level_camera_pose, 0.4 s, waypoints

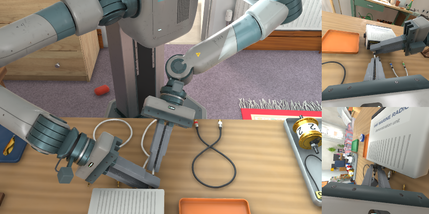R -22 623 391, 83 54 -13, -55 84 1, 17. L -18 627 445, -26 57 -78, -94 -34 7, 4. Camera 677, 0 69 73, 100 0 0
R495656348583554487445584501017 L496657361474557422406466507004

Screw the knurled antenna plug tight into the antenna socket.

R495656348583554486446584501012 L496657361474557422406466507000
